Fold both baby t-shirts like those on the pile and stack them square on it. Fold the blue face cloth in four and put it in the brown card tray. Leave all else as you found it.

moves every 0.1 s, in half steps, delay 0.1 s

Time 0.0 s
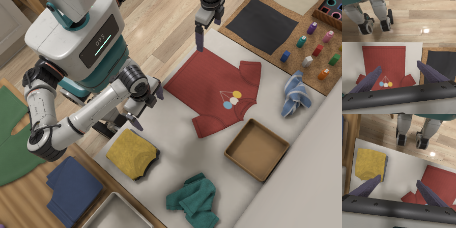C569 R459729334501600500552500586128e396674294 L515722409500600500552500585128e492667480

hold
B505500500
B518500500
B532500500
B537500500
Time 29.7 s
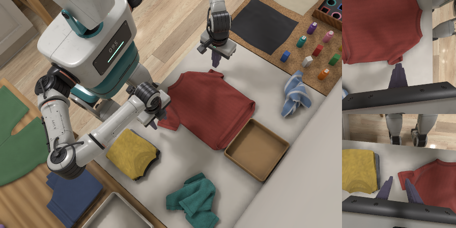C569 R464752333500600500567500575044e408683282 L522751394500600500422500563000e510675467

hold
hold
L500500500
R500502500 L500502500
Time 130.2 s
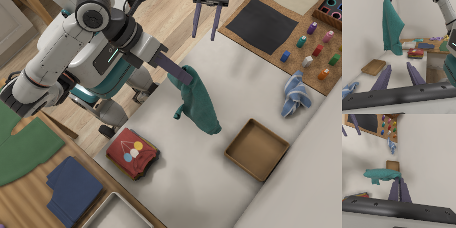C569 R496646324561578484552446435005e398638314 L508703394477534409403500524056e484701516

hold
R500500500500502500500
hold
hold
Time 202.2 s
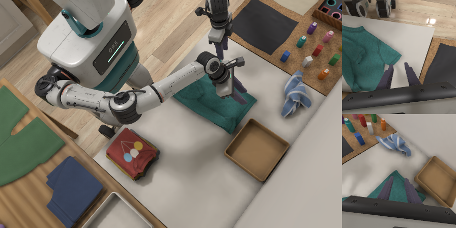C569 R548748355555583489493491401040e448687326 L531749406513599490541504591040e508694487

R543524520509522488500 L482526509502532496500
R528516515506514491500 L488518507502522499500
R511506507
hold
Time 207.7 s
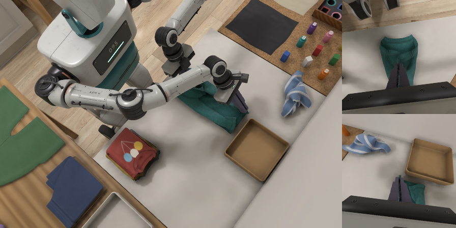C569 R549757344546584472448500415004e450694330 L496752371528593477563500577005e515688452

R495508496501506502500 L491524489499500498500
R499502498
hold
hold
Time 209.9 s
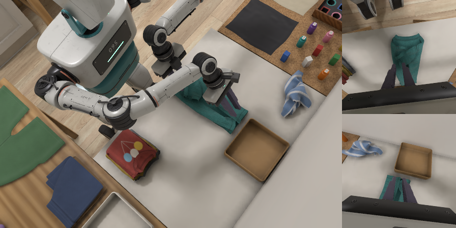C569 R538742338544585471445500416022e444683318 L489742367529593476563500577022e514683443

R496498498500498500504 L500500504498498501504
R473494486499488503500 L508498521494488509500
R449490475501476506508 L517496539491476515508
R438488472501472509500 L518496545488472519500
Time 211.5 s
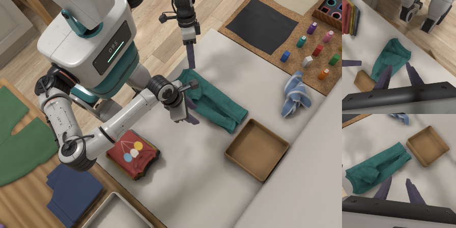C569 R500738334537593501511496401051e416681287 L497741391506592461491540591050e506695490

R460506534498474501500 L493504507500478523500
R462510542498472501500 L491508505503480524500
R465514545497472502500 L491512505502480527500
R464518553497474502500 L491516505502480527500
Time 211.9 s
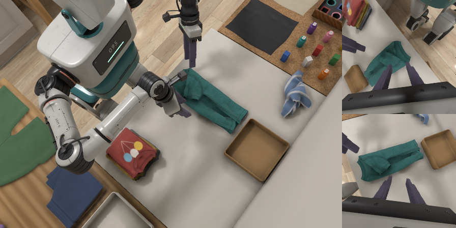C569 R491739342534594507532495405051e414682286 L496742393497591459468538587050e504697494

R465520557498474501500 L491518505502480527500
R467524560498472501500e515500509 L490520504502480527500
R468528567498472501500 L491522501502480527500
R470530573497472499500 L491526501502480527500
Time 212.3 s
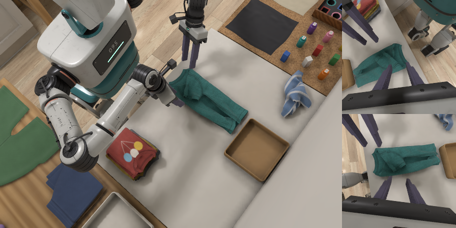C569 R482745356531594512553493416051e417682287 L494746394482590459446526580050e503700496

R472530576497474499500 L488526500501480525500
R472532581498474501500 L487526498501480525500
R476532579498474501500 L489526497503482524500
R486520549500484500500 L492516498502488515500
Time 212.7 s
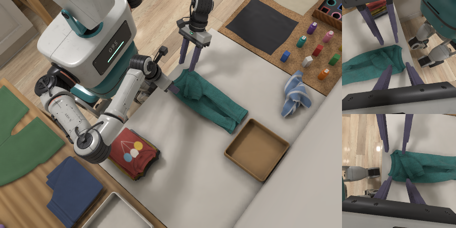C569 R476752373528595516569491428051e425683293 L491752394471586457430512570050e502702497

R496506517
hold
R500500500500500500500
R502502499 L503502501
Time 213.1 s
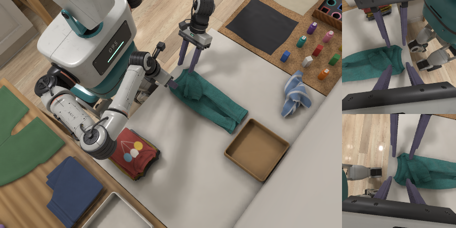C569 R475753378528595517572491432051e429684296 L490753394469585456427508568050e502703498

R502514499 L503512501
R502526499 L500522500
R501528502 L500524500
R501524502 L502522499
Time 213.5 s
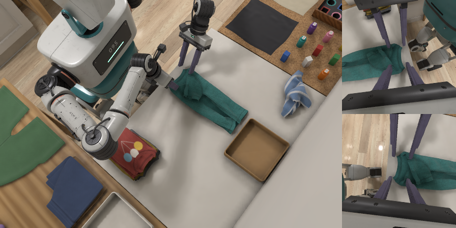C569 R475757377528595517572491432051e430686296 L491757394469585457427509568050e502704498

R500520500 L503518501
R499516498 L500516500
R502512499 L500514500
R502510499 L500512500
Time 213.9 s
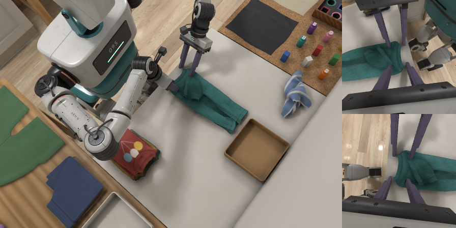C569 R475761377528595517573491432051e430688296 L491760394469585456427509568050e502705498

hold
hold
R500504500500500500491 L502504499500500500492
R502504499500500500482 L502504499500500500483
L503504498
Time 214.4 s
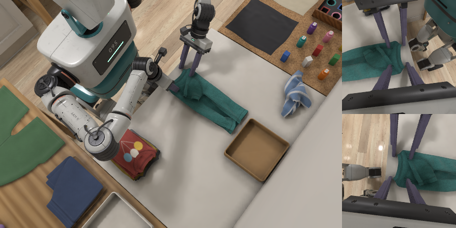C569 R475762377528595517573491432050e430689296 L491761394469584456427509568050e502706498

R503504498498500501473 L503504498500500500474
R505504497 L503502498e502494499
R501504497500500500490 L502502499500500500490
R501504497 L503502498
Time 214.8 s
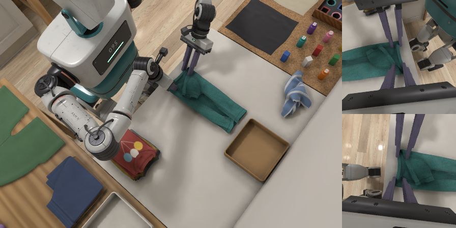C569 R476762377528595516573491432024e431689296 L491761393469584456427509568024e502705497

R501504497501500502493 L503504498500500500493
R502502496499500503493 L503502498500500500493
R502502496 L503502498
hold
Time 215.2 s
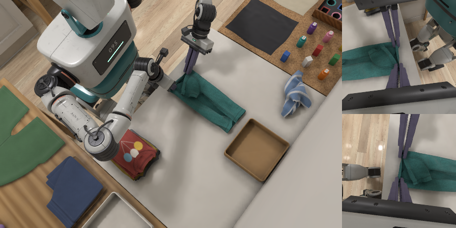C569 R477761377527595517573491432006e430689296 L492761393469584456427509568005e502705497

hold
L502502499
hold
R502500499 L502500499
R502484499 L502482499
R501464497 L502464499502500499495
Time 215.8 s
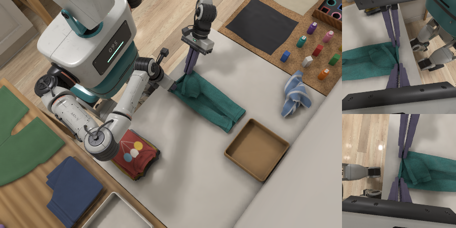C569 R477761376527595517573491432005e430689296 L492761393469584456427509568005e502705497

R501454497e491470501 L501454497
R503452498500500500495 L502452496
R505450497 L503450498
R504450495 L503450498
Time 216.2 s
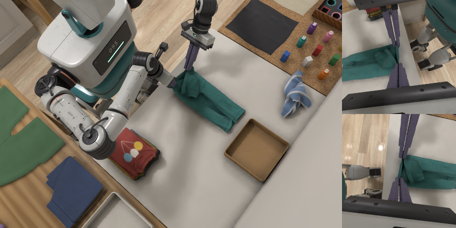C569 R478751376527595517573491432005e429684296 L493751392469585456427509568003e503703496

R504448495 L504448495
R504446495501500502500 L506446494501500502500
R507444493 L507444493e508474483
R508442490501498502500 L506442491501500502500e508472483
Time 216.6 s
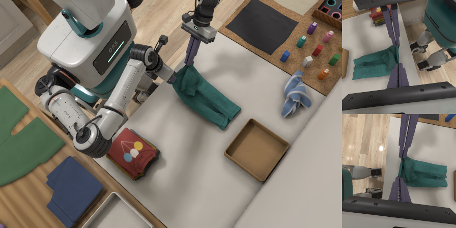C569 R478739375527595517573492432003e427679296 L494739391469585457427508568003e505700493

R508440490 L506440491e511480479
R510440489 L508440490501498502500e511482477
R509442488501500502500 L509442488e510476475
R509442488 L510442486501500502500
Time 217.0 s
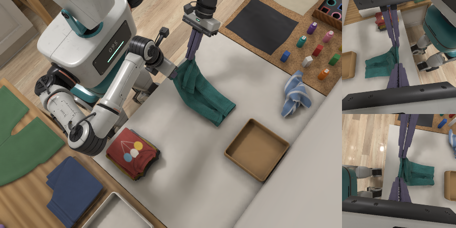C569 R480726373526595518573493432003e425674297 L496725389468585457427507568003e507695489

R510440486503498501500 L510440486501500502500
R512442485 L510442486501498502500
R514442484 L512442485
R514442484 L514442484
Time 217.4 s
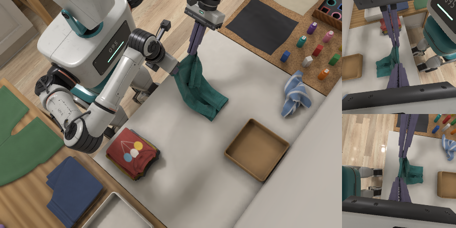C569 R483713369525595520574495433003e423671298 L498712386468585458426505567003e509689482

R516442483497500499500 L516442483499498498500
R518442480 L518442480
R520444478499498498500 L519442477499500498500
R520444478498498497500 L519444477498500497500
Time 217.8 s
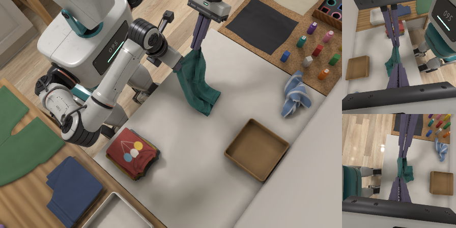C569 R486701366525595519574494433003e423666301 L501701383468585457426506567003e511683474

R519444477 L517444478
R517444478 L515444479499498498500e493464466
R512448478499500498500 L512448478499498498500
R510448478 L509450480499498498500
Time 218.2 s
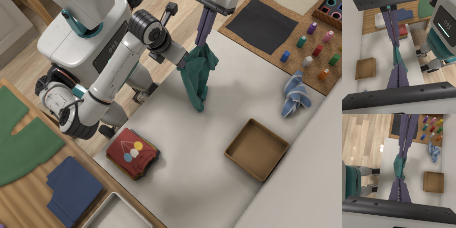C569 R490687360526595518575493434003e424661305 L505687377470585456425508566003e510676466

R505450478498498497500 L502450477496498498500
R499452475496498498500 L498452473
R492454468496498498500e478472506 L492452468498498497500
R486454462498498497500e467466499 L484454463498498497500
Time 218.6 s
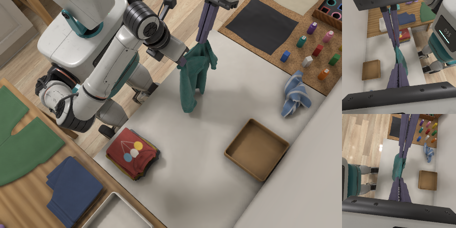C569 R491676355527595517576490435003e423657308 L506676372471584455425510566003e509669458

R481456458498500497500e466474495 L479456459498498497500
R477462460498500497500e469478496 L479462462
R486478473 L487478475497498499500
R496492493
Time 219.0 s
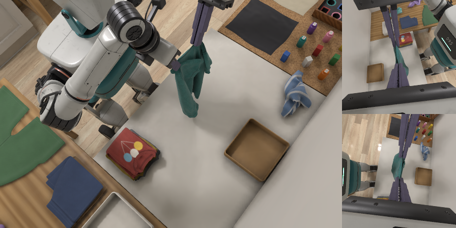C569 R486667346529594516576488436003e416651308 L501667364473585454425511565003e505662448

R501500502498500501500
R501500502 L501500502
hold
hold
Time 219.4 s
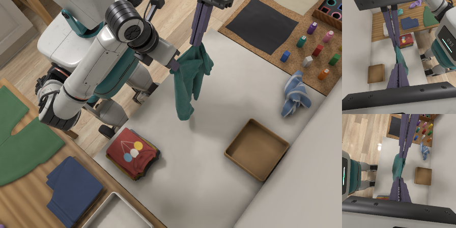C569 R486667346529594516576488436003e415650308 L501667363473584453424512564003e504661448

hold
hold
hold
hold
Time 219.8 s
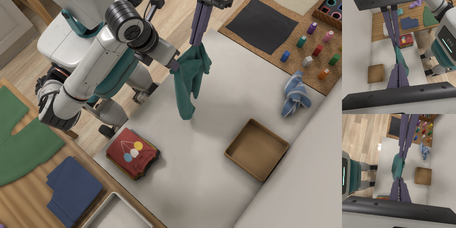C569 R486667346529594516576488436003e415650308 L501667363473584453424512564003e504661448

hold
R498500497 L499500498
R486496481e481494488 L487498482
R472494463498498501500e465490482 L472494466500498500500
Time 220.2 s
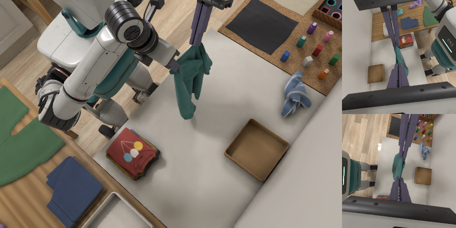C569 R486667346529594516576488436003e415650308 L501667363473584453424512564003e504661448

R465492456e462496477 L464492457497498499500
R466494457497498499500e468502475 L464494457497498499500
R468494459e466500479 L466494460498498501500
R465494458497498502500e462494484 L466494460497498502500
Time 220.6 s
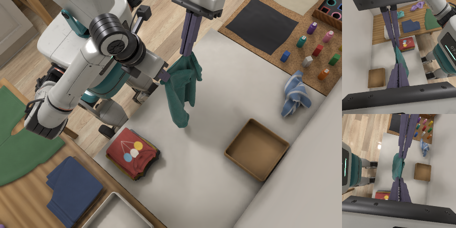C569 R479666336529595515577487437003e407649303 L493665354474584452424513563003e502659443

R464496457e463496483 L465494458496498500500
R466498457498498501500e462498484 L465496458
R466498457498498501500e460498485 L465498458498498501500
R465496458e463500485 L465498458498498501500
